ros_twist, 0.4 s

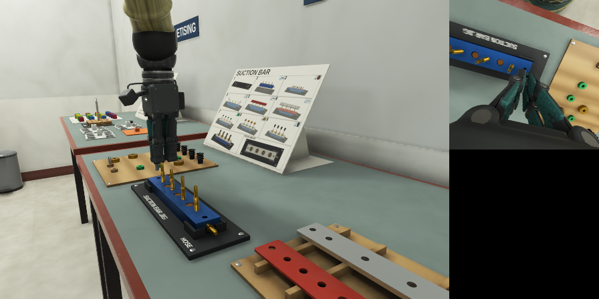R 677 -98 861, 0 1 -100, 9 100 1, 7. Camera 421 -679 1019, 57 79 -24, 81 -59 -2

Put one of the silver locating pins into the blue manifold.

twist: {linear: {x: 0.001, y: -0.005, z: -0.017}, angular: {x: 0.01, y: 0.00, z: 0.02}}
gripper: {position: 0.000}
